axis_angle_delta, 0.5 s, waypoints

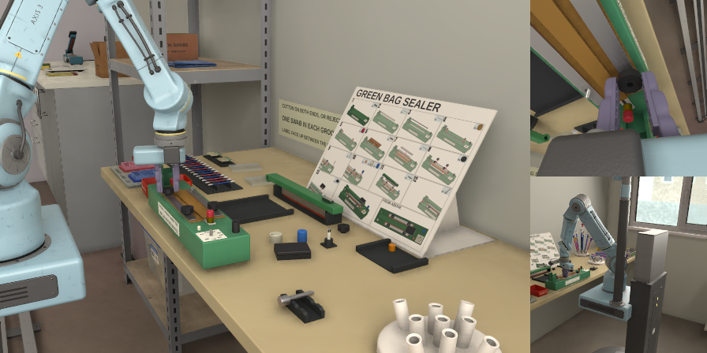R 402 76 82, 0 0 -100, -96 29 0, 23. Base. Camera 79 -977 417, 44 85 -28, 89 -46 0

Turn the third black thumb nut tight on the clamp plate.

position: -0.9 -0.9 -0.1; rotation: 0.00 0.00 -1.00 65.8; gripper: 0.0
base: 0.0 0.0 0.0
